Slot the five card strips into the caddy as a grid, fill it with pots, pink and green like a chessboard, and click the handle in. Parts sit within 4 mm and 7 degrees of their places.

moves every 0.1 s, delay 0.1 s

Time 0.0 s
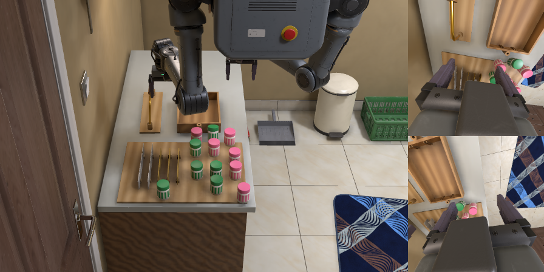C538 R538792721500600500600500501094e595745651 L461801700500600500600500501094e491746615

hold
B499500502
B498501508
B496501515
B494501523
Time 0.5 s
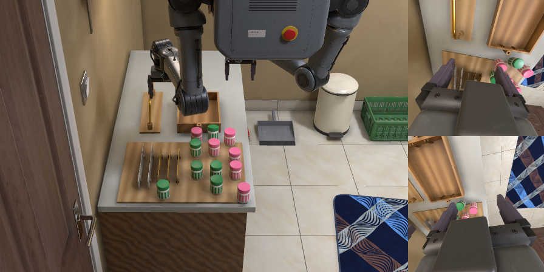C538 R536792720500600500600500502094e595745651 L460801698500600500600500502094e491746614

B492502530
B490503537
B488503544
B487503550
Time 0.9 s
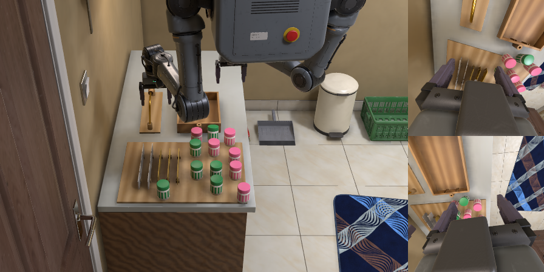C538 R526792714500600500599500512094e591745652 L452801685500600500599500512094e491746605

B485504556
B484504561
B482504566
B481504570
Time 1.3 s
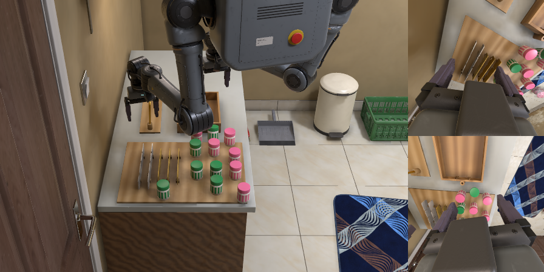C538 R508792702500600500595500530094e585745652 L441801660500600500595500530094e494746589

B480504574
B479504577
B479504578
B479505580
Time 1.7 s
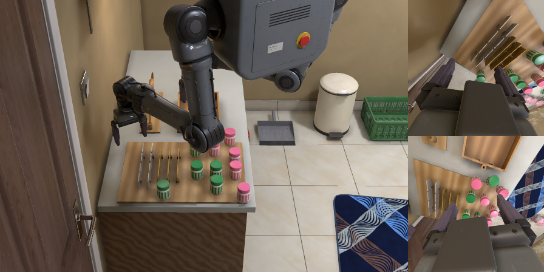C538 R490792682500600500586500551094e576745651 L434801625500600500586500551094e502746569

B478505581
B478505582
B478504581
B479504580
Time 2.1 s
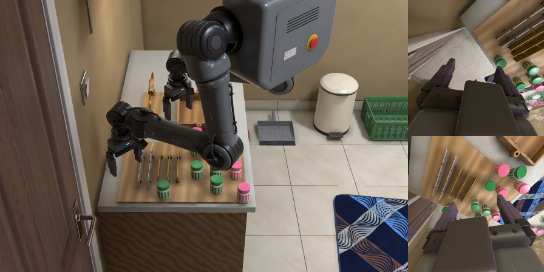C538 R476792655500600500570500571094e566745647 L436801587500600500570500571094e515746550

B479504577
B480505575
B481505572
B482504568
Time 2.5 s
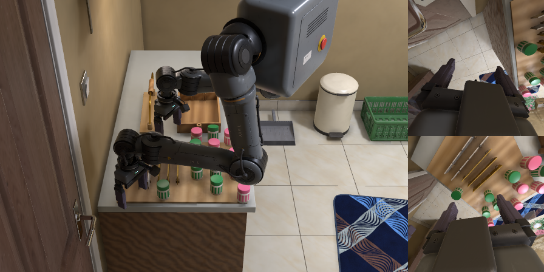C538 R469792628500600500552500586094e559745641 L446801552500600500552500586094e533746534

B483503563
B484503558
B486504552
B488503546
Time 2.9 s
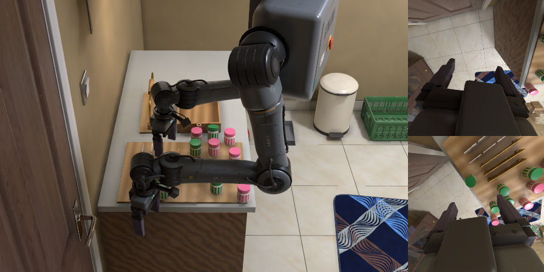C538 R468792605500600500534500594094e554745635 L460801527500600500534500594094e549746526

B489503540
B491502533
B493502526
B495501519
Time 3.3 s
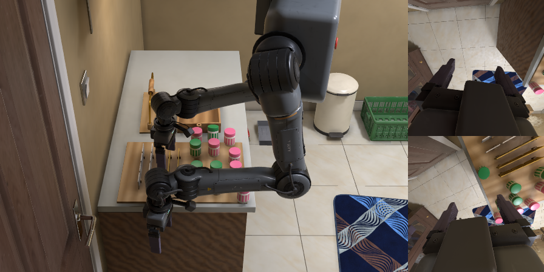C538 R470792591500600500523500597094e551745631 L471801512500600500523500597094e561746521

B497501511
hold
hold
hold
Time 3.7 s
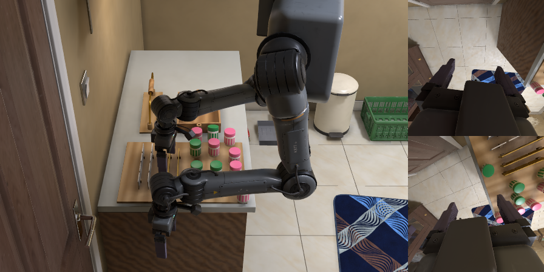C538 R470792588500600500520500598094e550745630 L474801509500600500520500598094e564746520

hold
hold
R500501500 L500501500
R500505500e500505500 L500505500e500505500
R500512500e500513500 L500512500e500513500
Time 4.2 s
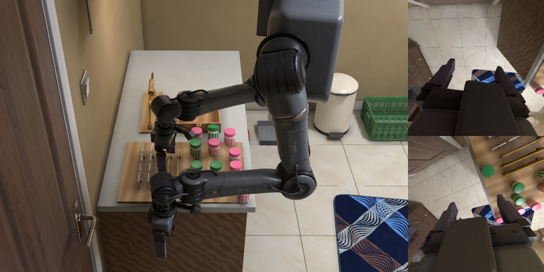C538 R470793588500600500520500598094e550745630 L474801509500600500520500598094e564746520

R500520500e500519500 L500520500e500519500
R500525500e500521500 L500525500e500520501
R500525500e500521500 L500525500e500520501
R500522500e500520500 L500521500e500520500
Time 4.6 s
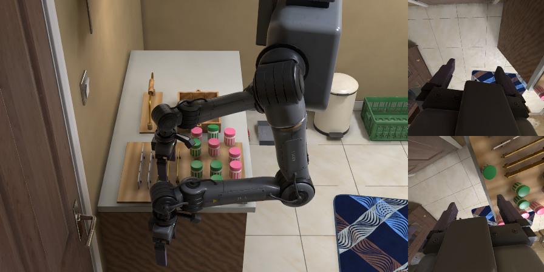C538 R470802588500600500520500598094e550752630 L474811509500600500520500598094e564753520

R500519500e500520500 L500519500e500520500
R500519500e500520500 L500519500e500520500
R500519500e500520500 L500518500e500520500
R500514500e500520500 L500514500e500520499
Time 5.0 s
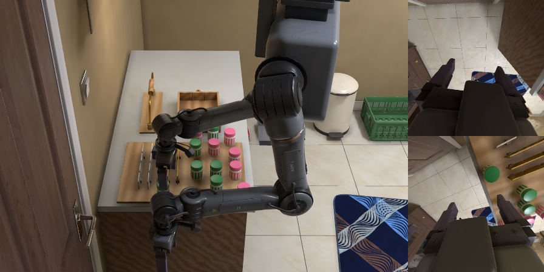C538 R470811588500600500520500598094e551762630 L474820509500600500520500598094e564762521

R500507500e500513500 L500507500e500514499
hold
hold
hold
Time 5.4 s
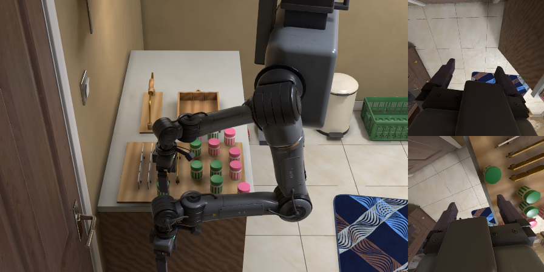C538 R470814588500600500520500598094e550767630 L474822509500600500520500598094e564768520

L500501500
hold
R497501503500503500500
R490503511501510500500
R480505523501520500500
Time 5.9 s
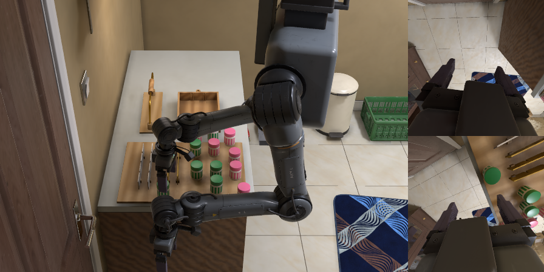C538 R469814589500600500524500597094e550767630 L474823509500600500520500598094e564768520

R470508536501531500500
R464509545501540501500
R461508551501545501500
R463507553500547501500
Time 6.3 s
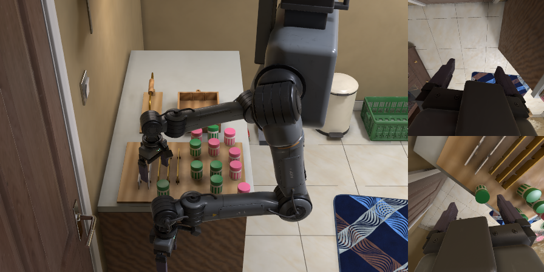C538 R455818606500600502569499572094e543765632 L474823509500600500520500598094e564768520

R468505550500546501500e479492508
R474504543500541501500e482493509
R481503534499532501500e486493507
R488502521499521501500
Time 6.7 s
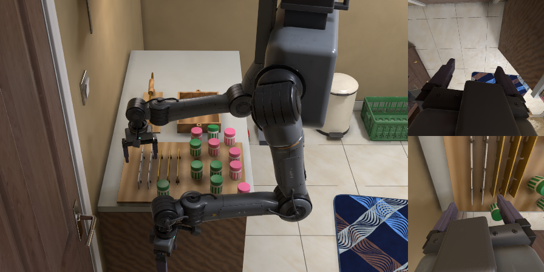C538 R442820627500600501599500515094e533761635 L474823509500600500520500598094e564768520

R494501510500510501500
R499500502500503500500
hold
R500500500
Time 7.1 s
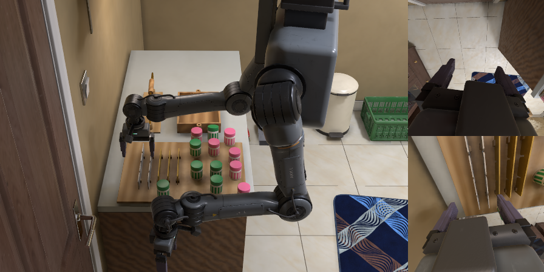C538 R440820631500600500600500501094e530760636 L474823509500600500520500598094e564768520

hold
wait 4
R500493500
R500488500500500500460
R500495500500500500460
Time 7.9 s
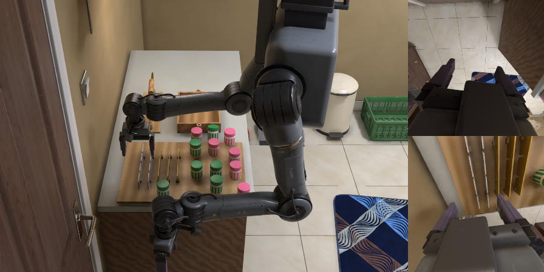C538 R440818631500600500600500501094e530760636 L474823509500600500520500598094e564768520

R501509501500500500460
R501526501
R500538501
R500533501501500500460
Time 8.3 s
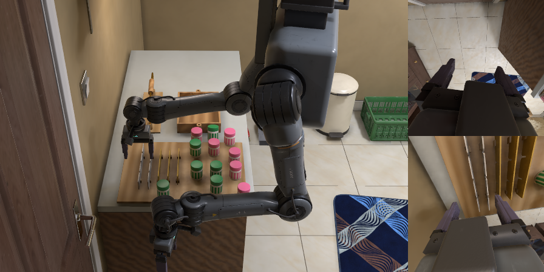C538 R440825631500600500600500501077e530760636 L474823509500600500520500598094e564768520

R500521501501500501460
R500510500500500501465
hold
hold
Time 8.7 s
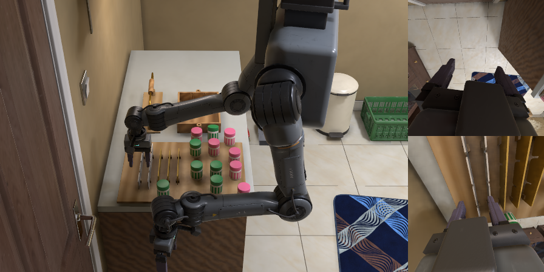C538 R440834632500600500600500501046e529759635 L474823509500600500520500598094e564768520

hold
hold
hold
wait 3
R499507501
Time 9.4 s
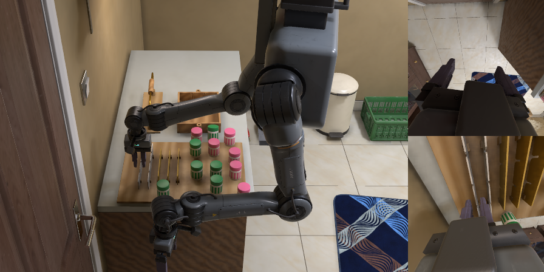C538 R440834631500600500600500501020e529759635 L474823509500600500520500598094e564768520

R499514501
R500516500
R501515499
R500510500
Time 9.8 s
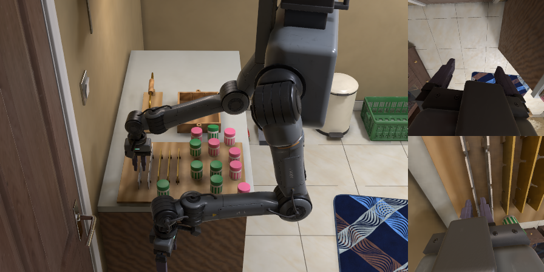C538 R440839632500600500600500501020e527758635 L474823509500600500520500598094e564768520

hold
hold
R500500500500500500480
hold
hold
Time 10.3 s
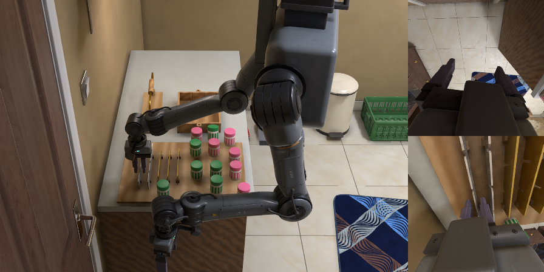C538 R440841632500600500600500501020e526757635 L474823509500600500520500598094e564768520

hold
hold
hold
hold
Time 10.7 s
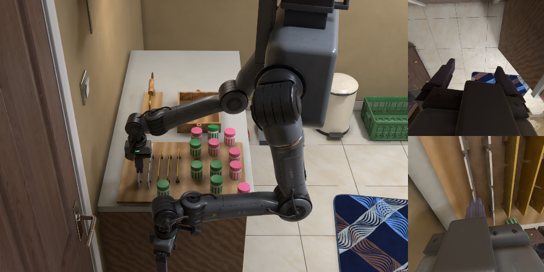C538 R440841632500600500600500501002e526757635 L474823509500600500520500598094e564768520

hold
R500490500
R501480501
R506470509
R512465519
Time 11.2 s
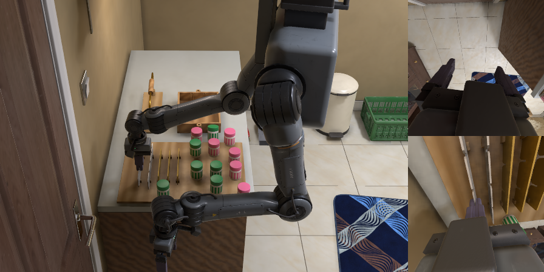C538 R440836632500600500600500501002e528758635 L474823509500600500520500598094e564768520

R520471531
R526481540
R529490544
R530495544
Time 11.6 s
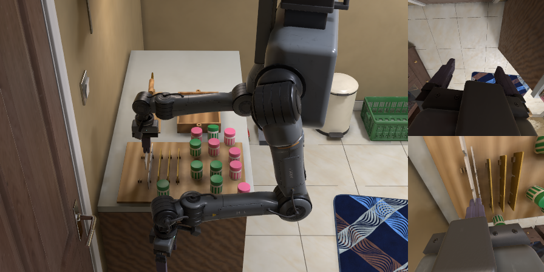C538 R448824644499600500600501501002e539764641 L474823509500600500520500598094e564768520

R529497545
R529498545
R529498545
R529497544500499499500
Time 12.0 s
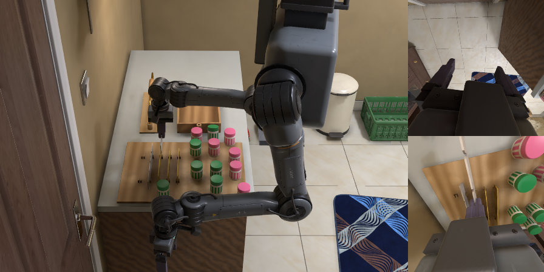C538 R461822664499600500600501501002e550767645 L474823509500600500520500598094e564768520

R529497545
R529497545
R529497544
R529498544
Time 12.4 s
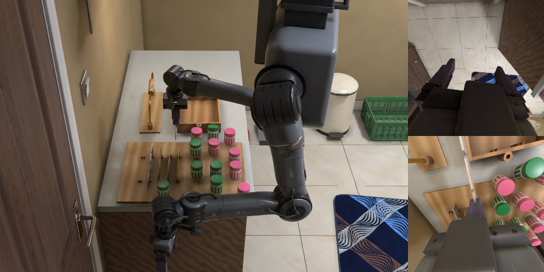C538 R474821684500600500600500502002e557769647 L474823509500600500520500598094e564768520

R529497544
R529497545
R529498545
R529500544
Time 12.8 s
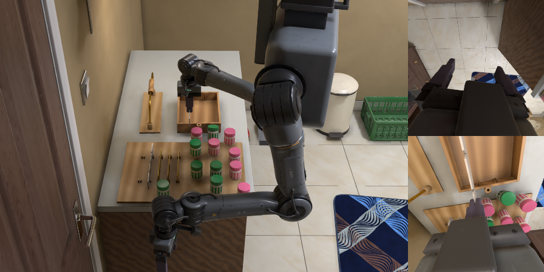C538 R487820704500600500600500502002e559769649 L474823509500600500520500598094e564768520

R528505543
R526510540501499500500
R518514527
R509516513500500500500
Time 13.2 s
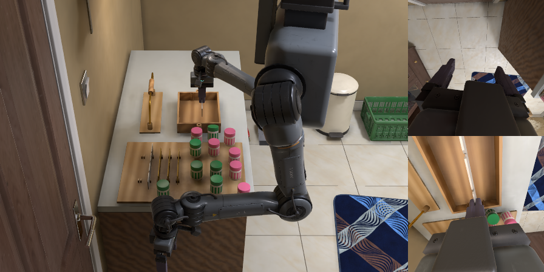C538 R500822723500600500600500502002e558768654 L474823509500600500520500598094e564768520

R502511504
hold
hold
hold
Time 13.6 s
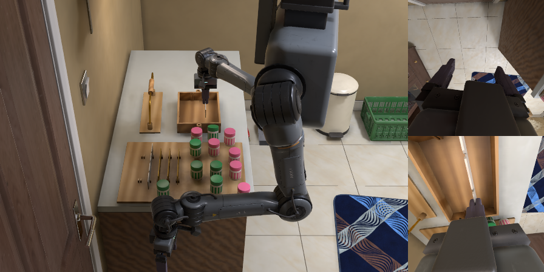C538 R502826727500600500600500502002e558768656 L474823509500600500520500598094e564768520

R500500500
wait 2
R500502498
R500503496
R500504496
R500505497
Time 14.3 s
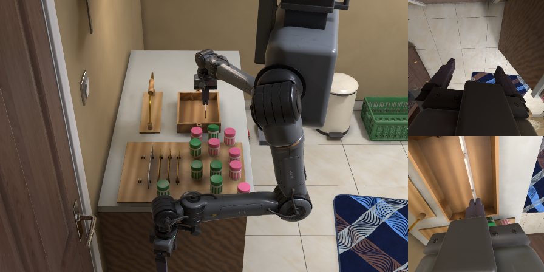C538 R502827726500600500600500502002e558768655 L474823509500600500520500598094e564768520

R500507498
R501508499
R501510500
R500512500
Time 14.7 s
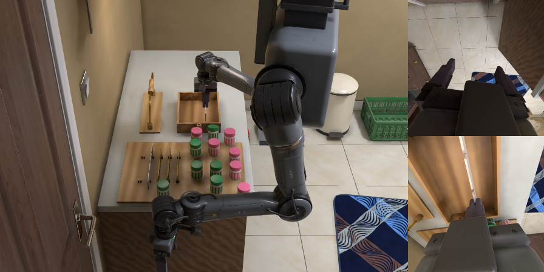C538 R502830725500600500600500502002e559768655 L474823509500600500520500598094e564768520

R499517500
R500521500
R500519500
R500515500
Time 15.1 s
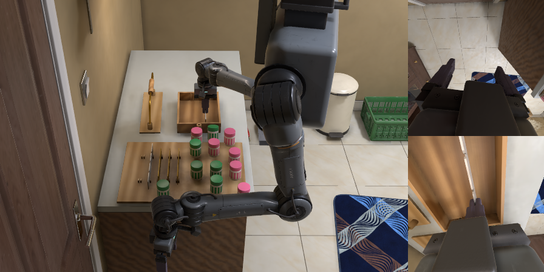C538 R502838725500600500600500503002e558768655 L474823509500600500520500598094e564768520

R500509500
hold
hold
R500501500500500500518
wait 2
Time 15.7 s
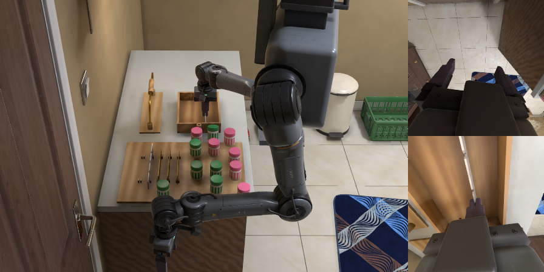C538 R502841725500600500600500502002e558767656 L474823509500600500520500598094e564768520

hold
R500500500
R500499500
hold
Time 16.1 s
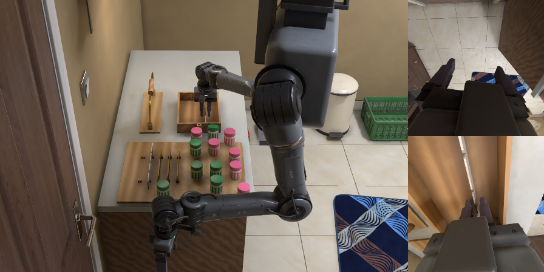C538 R502842725500600500600500502020e558767656 L474823509500600500520500598094e564768520

hold
R500492500
R499482499
R495474492
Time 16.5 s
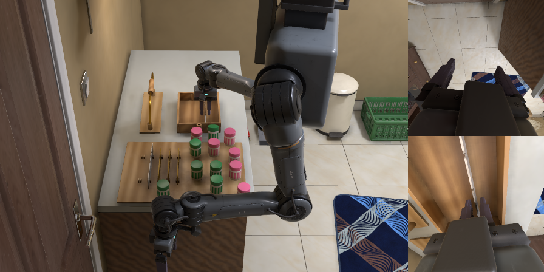C538 R502839725500600500600500502020e558768656 L474823509500600500520500598094e564768520

R490472483
R484479471
R479488461
R476495456
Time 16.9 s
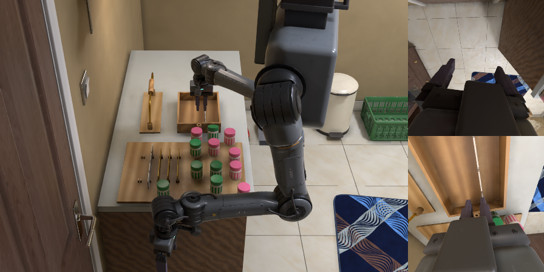C538 R497829715500600500600500502020e560769651 L474823509500600500520500598094e564768520

R475499456
R475500457
R475500457
R475500457
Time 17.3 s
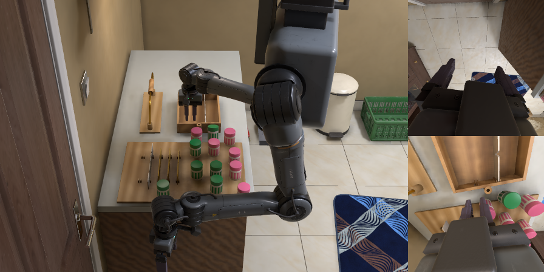C538 R486828696500600500600500502020e561769647 L474823509500600500520500598094e564768520

R475500456500501500500
R475500456
R475500457
R475500457
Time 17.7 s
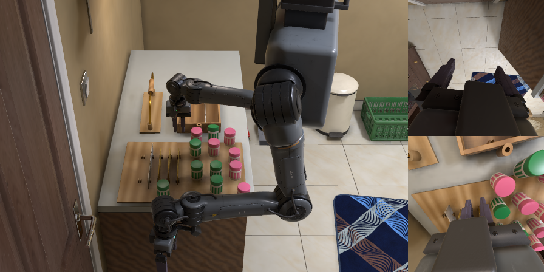C538 R474828676500600501600500501020e560769645 L474823509500600500520500598094e564768520

R475500457
R475500456
R475500456
R475500456
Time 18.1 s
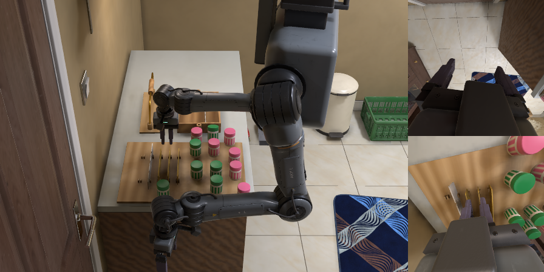C538 R463828657501600501600499501020e553768643 L474823509500600500520500598094e564768520

R475501457
R476505458
R478508461499501501500
R485511472
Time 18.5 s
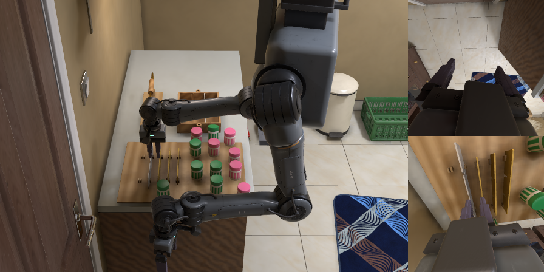C538 R453830638500600500600500501020e543765639 L474823509500600500520500598094e564768520

R492512485500500500500
R497508495
hold
hold
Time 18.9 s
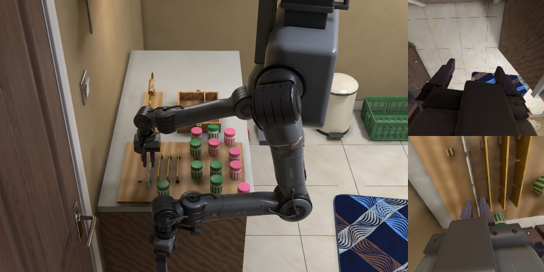C538 R449833632500600500600500501020e537763634 L474823509500600500520500598094e564768520

hold
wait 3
R500508500
R500515500
R500517500
